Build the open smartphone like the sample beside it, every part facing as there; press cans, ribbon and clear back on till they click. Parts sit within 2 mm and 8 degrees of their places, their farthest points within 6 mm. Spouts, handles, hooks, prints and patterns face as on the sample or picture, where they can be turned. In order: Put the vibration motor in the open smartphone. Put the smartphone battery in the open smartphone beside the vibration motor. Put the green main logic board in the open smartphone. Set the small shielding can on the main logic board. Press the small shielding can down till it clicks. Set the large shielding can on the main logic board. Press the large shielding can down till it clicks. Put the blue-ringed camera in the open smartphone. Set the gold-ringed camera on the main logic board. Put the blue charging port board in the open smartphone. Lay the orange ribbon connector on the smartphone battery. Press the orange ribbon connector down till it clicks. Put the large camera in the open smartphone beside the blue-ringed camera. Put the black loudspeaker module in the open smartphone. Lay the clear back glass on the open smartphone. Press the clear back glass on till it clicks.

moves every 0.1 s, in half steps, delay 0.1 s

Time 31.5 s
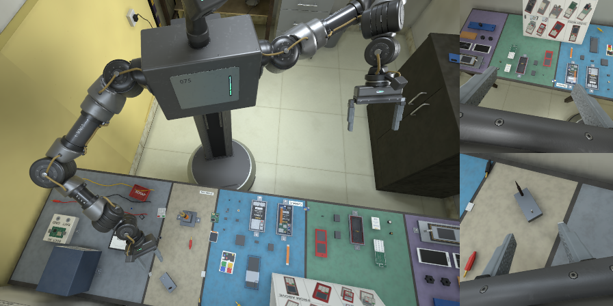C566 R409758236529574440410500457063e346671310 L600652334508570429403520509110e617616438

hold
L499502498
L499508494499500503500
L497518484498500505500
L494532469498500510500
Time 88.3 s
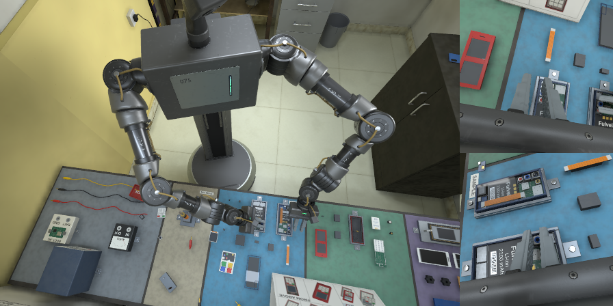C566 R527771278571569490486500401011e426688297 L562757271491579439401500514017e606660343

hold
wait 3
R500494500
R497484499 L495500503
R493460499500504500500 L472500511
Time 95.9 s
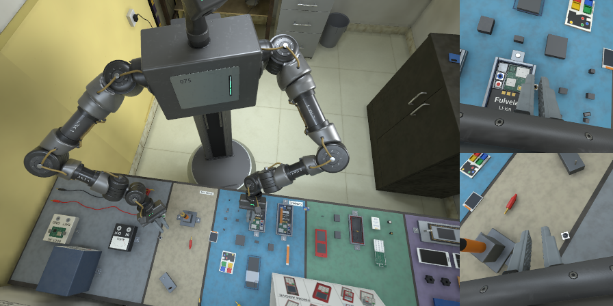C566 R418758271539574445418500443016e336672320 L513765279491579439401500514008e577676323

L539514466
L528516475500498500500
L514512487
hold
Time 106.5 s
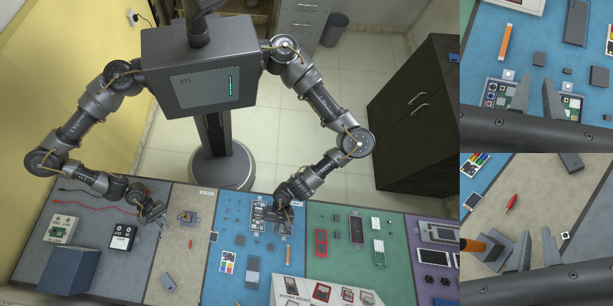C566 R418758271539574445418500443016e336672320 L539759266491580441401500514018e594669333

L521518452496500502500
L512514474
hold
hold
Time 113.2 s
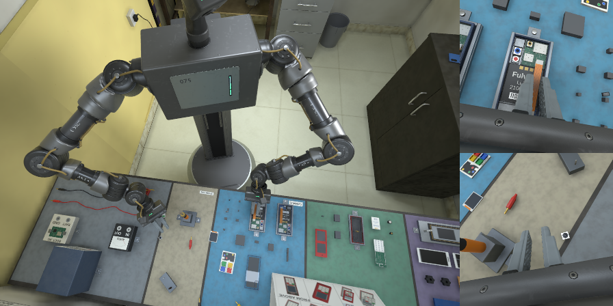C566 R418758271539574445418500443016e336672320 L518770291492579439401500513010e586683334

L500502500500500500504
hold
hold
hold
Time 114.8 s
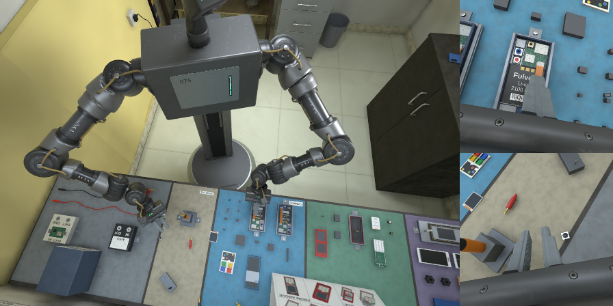C566 R418758271539574445418500443016e336672320 L518770290492579439401500513000e586683334

L500508500
L501510502
L501514502
L501516502
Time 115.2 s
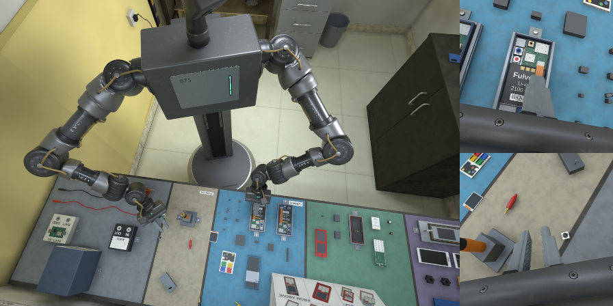C566 R418758271539574445418500443016e337672320 L518771290492578438401500513000e586684334

L499518503
L499518503
hold
hold
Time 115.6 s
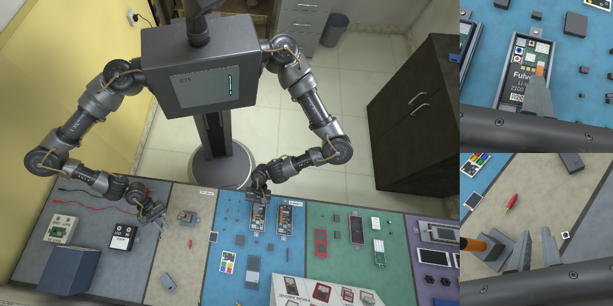C566 R418758271539574445418500443016e337672320 L518771290492578438401500513000e585684334

R497514504501502502506 L501502502
R495528507 L502486499
R492534511 L508466489e513476496
R492528511 L518448478498500501500
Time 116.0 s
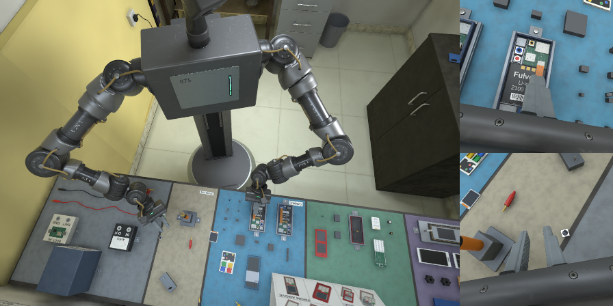C566 R417761272537574445417500444022e337673320 L518770290492578439401500513000e586684334

R495514509 L538448455496500500500
R498506505 L558456435494500501500
L569466418494500501500
L572472415495500503500
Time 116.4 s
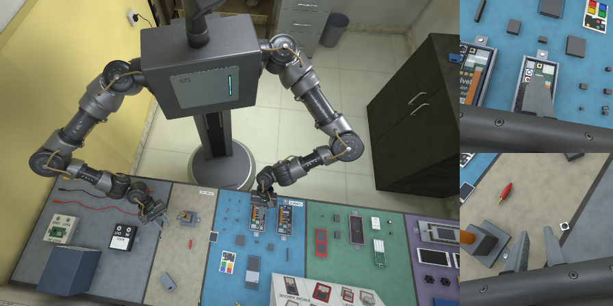C566 R416764273538574445417500444022e337675321 L525761282492577437401501513000e591676334

L571476413494502501500
L570478415492502502500e517472503
L572482415492500502500e511474499
L572486415494500501500
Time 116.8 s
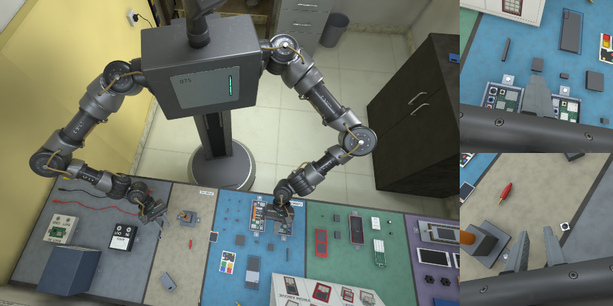C566 R416764273537574445417500444022e337675321 L539756265491574433401500514000e597669335

L571492417494500501500
L566500424494500501500
L549510441494500501500
L533516458
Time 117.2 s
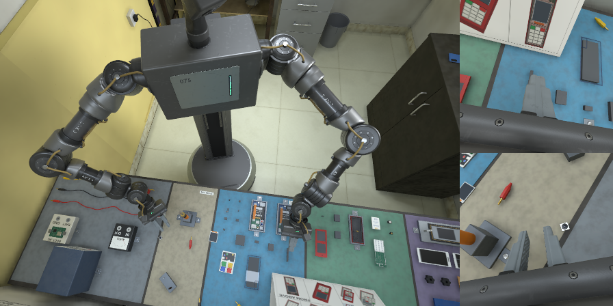C566 R416764273537574445417500444022e337675321 L554754249490571430401500514000e597667335

L518514478
hold
hold
hold
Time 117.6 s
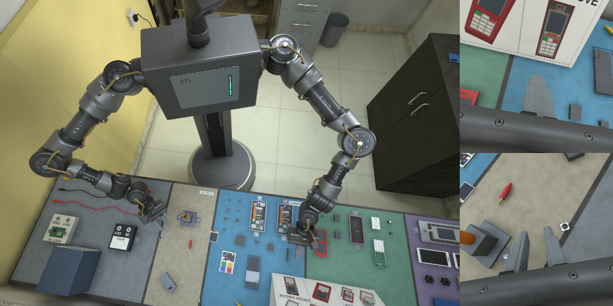C566 R416764273537574445417500444022e337675321 L558757244490570429401500514000e595669334

hold
R490510483500496500500
R480520467500494500500
R473526457500492500500
R474530459500492500500
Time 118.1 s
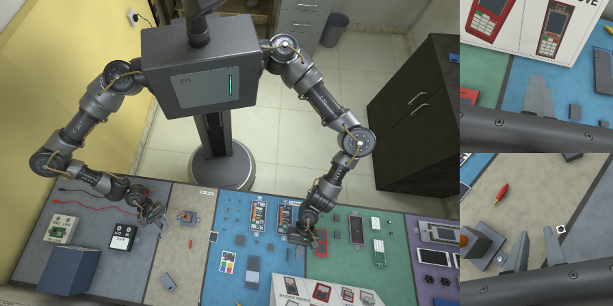C566 R414766270539574445419500442022e337675321 L558757244490570429401500514000e595669334

R477528466500492500500
R483526475
R489520485500498500500
R494516492
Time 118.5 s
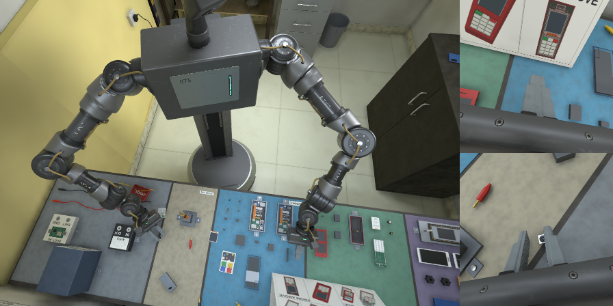C566 R410772263541574448422500438022e339676319 L558757244490570429401500514000e595669334

hold
L500500500
hold
R500500500500500500497
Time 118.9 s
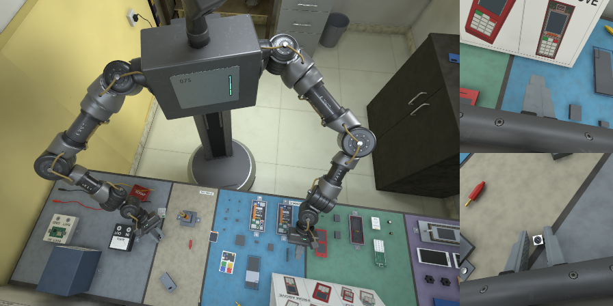C566 R409774262542574448422500438022e340677319 L558757244490570429401500514000e595669334

hold
hold
R500500500500500500497
hold
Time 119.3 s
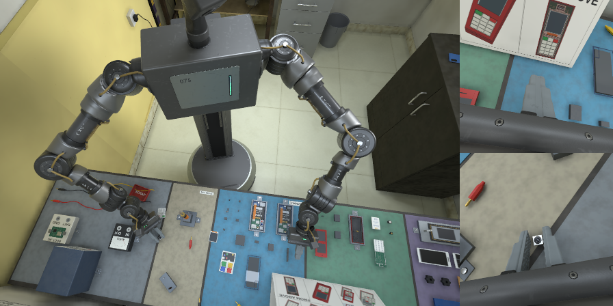C566 R409774262542574448422500438016e340677319 L558757244490570429401500514000e595669334

R500500500500500500497
hold
R500500500500500500497
hold
hold
R500500500500500500496
R500500500500500500509
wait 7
R498500501
hold
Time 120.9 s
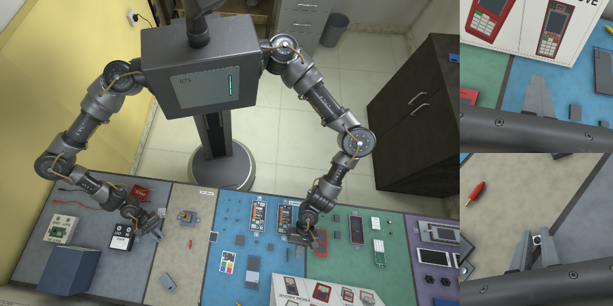C566 R409774262542574448422500438013e340677319 L558757244490570429401500514000e595669334

hold
hold
R500494500
R502484499
R511466495500496500500
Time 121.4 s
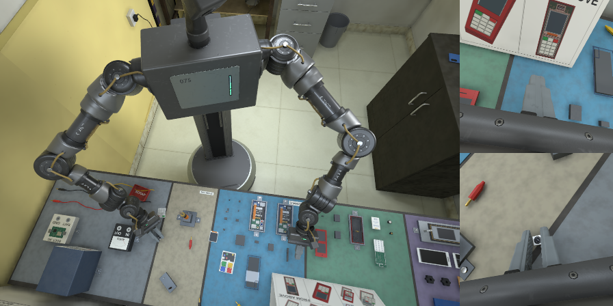C566 R409773262542574448422500438013e340677319 L558757244490570429401500514000e595669334

R526452490500492500500
R558450477500488500500e516476468
R586458466500484500500e539484448
R605468456500482500500
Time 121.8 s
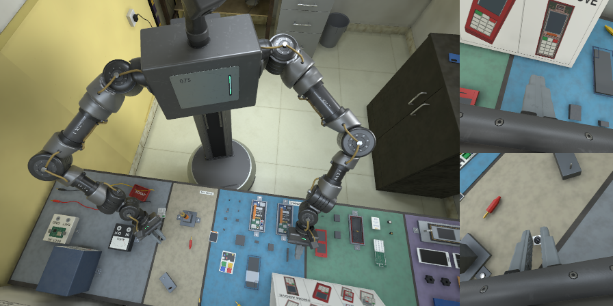C566 R416765259545574450425500433013e340673317 L558757244490570429401500514000e595669334

R606474454500480500500
R605478454500480500500
R605476456500482500500
R608476457500482500500
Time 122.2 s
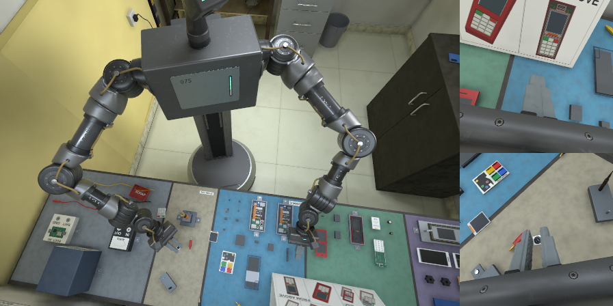C566 R437760250551574456435500424013e353672305 L558757244490570429401500514000e595669334

R606478458500482500500
R610480461500480500500
R611484472501482502500
R614490492500482500500e594496464
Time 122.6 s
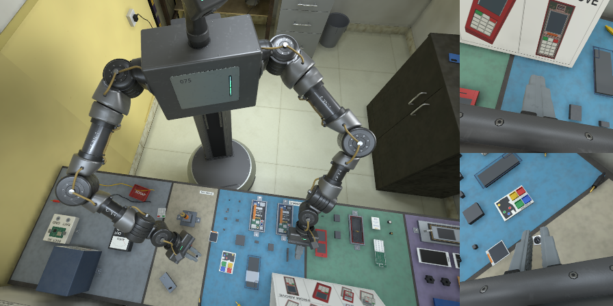C566 R459756242556574463445500416013e370672295 L558757244490570429401500514000e595669334

R613498515500482500500
R607506538498480501500
R604514555500480500500
R598518562500482500500
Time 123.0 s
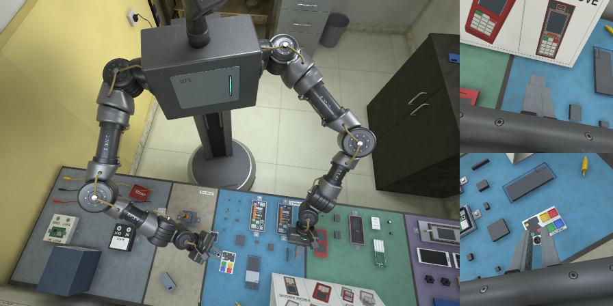C566 R481756246560574471457500410013e387673290 L558757244490570429401500514000e595669334

R597518564500482500500
R597518564500480500500
R597520564500480500500
R598520566500482500500
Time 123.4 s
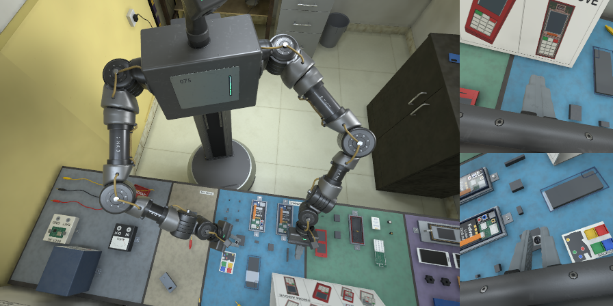C566 R500760259563574479469500405013e401677289 L558757244490570429401500514000e595669334

R596520563500482500500
R588522555500482500500
R579524544500484500500
R560524529500488500500
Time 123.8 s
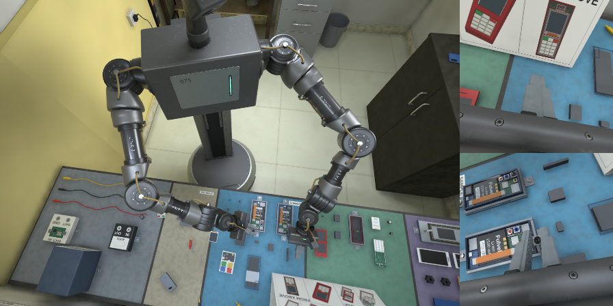C566 R519764271566575488481500402013e418681292 L558757244490570429401500514000e595669334

R543522515499492498500
R522514505
hold
R499498498500500500500
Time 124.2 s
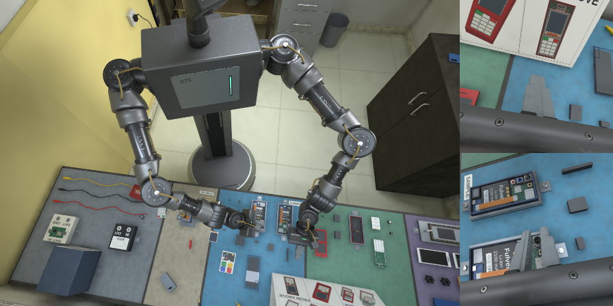C566 R526768274566574490486500401013e428684296 L558757244490570429401500514000e595669334

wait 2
R500500500
hold
R501504502
R501510502500498500500
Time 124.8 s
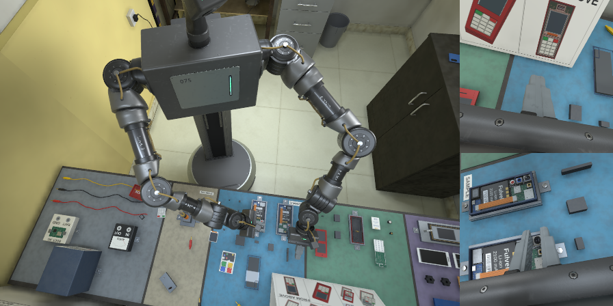C566 R526768274566574490486500401013e428684296 L558757244490570429401500514000e595669334

R501512502
R500510500
R500508500
R500504500500500500510
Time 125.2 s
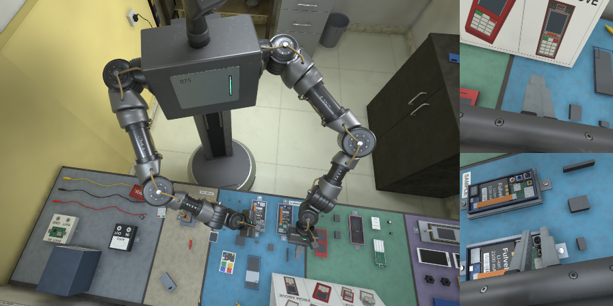C566 R527770274566574491487500401013e429685297 L558757244490570429401500514000e595669334

R500502500500500500505
hold
hold
hold
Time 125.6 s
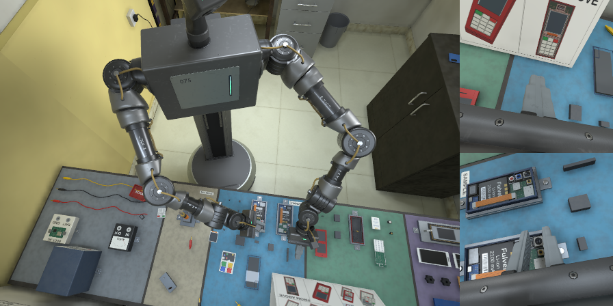C566 R527770274566574491487500401018e429686297 L558757244490570429401500514000e595669334

hold
R498492501
R496484502500500500507
R488466508500502500500
R474456519500506500500
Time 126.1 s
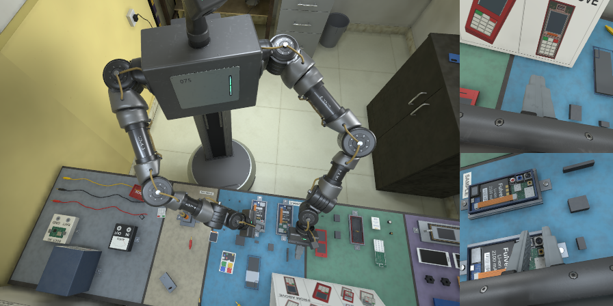C566 R526768274566574491487500401018e429685296 L558757244490570429401500514000e595669334

R445456537500510500500
R418468557501514502500
R405476565501514502500e396492487
R402482569501514502500
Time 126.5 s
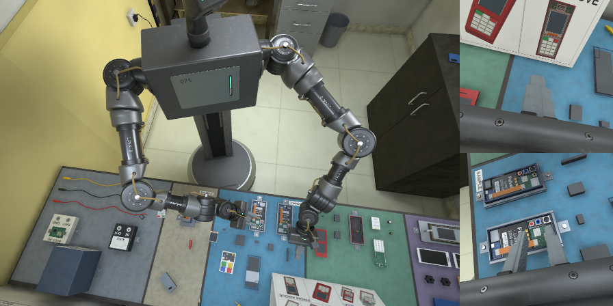C566 R514761282565575486479500402025e414682292 L558757244490570429401500514000e595669334

R402486569501514502500
R402488569501516502500
R404486568501516502500
R402488569501516502500
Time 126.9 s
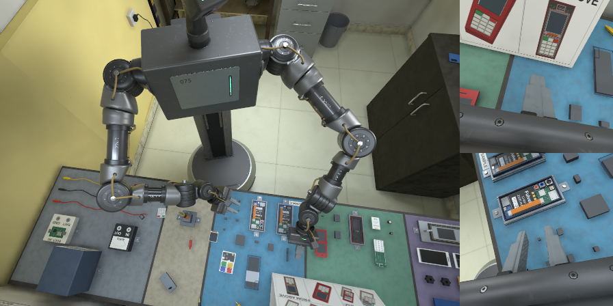C566 R495757295562575479469500405025e395682292 L558757244490570429401500514000e595669334

R401488567501514502500
R400488565501514502500
R397490554500514500500e399512548
R392494543501516502500e390510562
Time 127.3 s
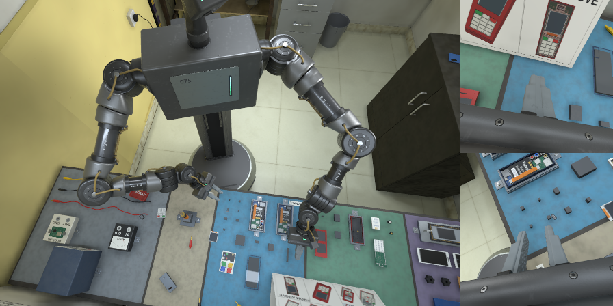C566 R475755308559576473459500409025e376684298 L558757244490570429401500514000e595669334

R384500522501516502500e382502572
R382506503501516502500e382488574
R378510485500514500500e388470571
R380510475500514500500
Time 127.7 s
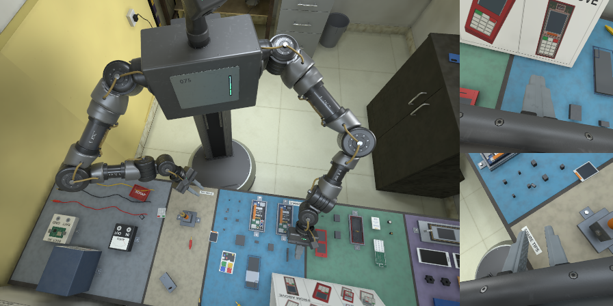C566 R452755311555577468450500414025e354685311 L558757244490570429401500514000e595669334

R380512471501516502500
R382512472501516502500
R382512472501516502500
R382514472501516502500
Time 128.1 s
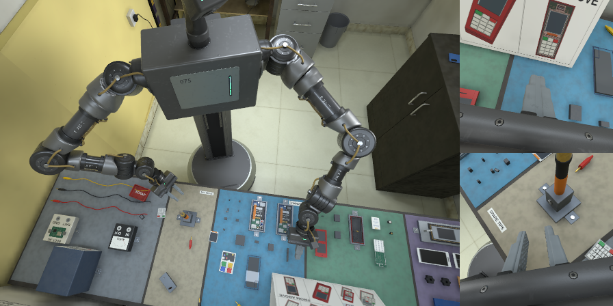C566 R428757306551578463441500419025e335676324 L558757244490570429401500514000e595669334

R382514472501516502500e450448553
R381514473501516502500e455448550
R386514475502514499500e465458548
R396520481502514499500e472468540
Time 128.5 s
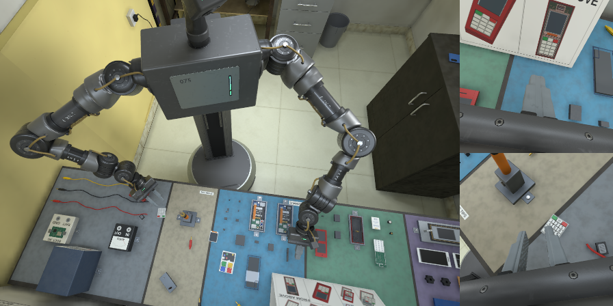C566 R405760300546578458433500426025e324665335 L558757244490570429401500514000e595669334

R418524490501512502500
R439526498501508502500
R468516502500504500500
hold
